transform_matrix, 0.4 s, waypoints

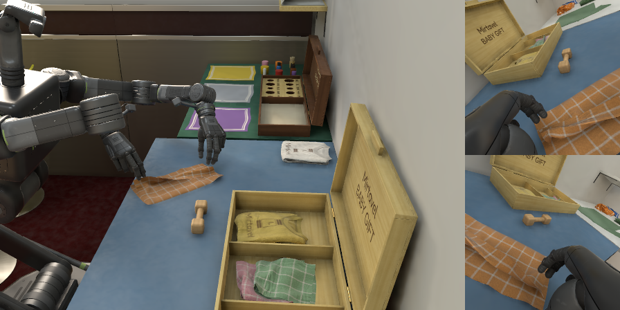R 381 8 848, 28 -1 -96, 59 -79 18, 61, tips 15 9 125, 24 84 125, 6 85 126, -10 41 66, -22 39 59. L 589 112 850, -10 -27 -96, -54 82 -18, 60, tips 15 -9 124, 24 -84 126, 6 -84 126, -10 -40 66, -22 -39 60. Base. Camera 796 -1199 1561, -8 88 -47, 100 8 -1
right matrix: 0.759 0.589 0.279 0.381 0.615 -0.788 -0.010 0.008 0.214 0.179 -0.960 0.848; gripper: 0.061; thumb: 0.015 0.009 0.125; index: 0.024 0.084 0.125; middle: 0.006 0.085 0.126; ring: -0.010 0.041 0.066; little: -0.022 0.039 0.059
left matrix: -0.836 -0.539 -0.103 0.589 -0.498 0.823 -0.273 0.112 0.232 -0.177 -0.957 0.850; gripper: 0.060; thumb: 0.015 -0.009 0.124; index: 0.024 -0.084 0.126; middle: 0.006 -0.084 0.126; ring: -0.010 -0.040 0.066; little: -0.022 -0.039 0.060
base: 0.000 0.000 0.000

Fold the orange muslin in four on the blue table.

right matrix: 0.769 0.595 0.234 0.371 0.603 -0.797 0.044 0.017 0.213 0.107 -0.971 0.897; index: 0.024 0.085 0.125; middle: 0.007 0.085 0.125; little: -0.021 0.040 0.059
left matrix: -0.826 -0.545 -0.147 0.576 -0.510 0.832 -0.219 0.136 0.241 -0.106 -0.965 0.896; thumb: 0.015 -0.009 0.125; index: 0.023 -0.085 0.125; little: -0.021 -0.039 0.060
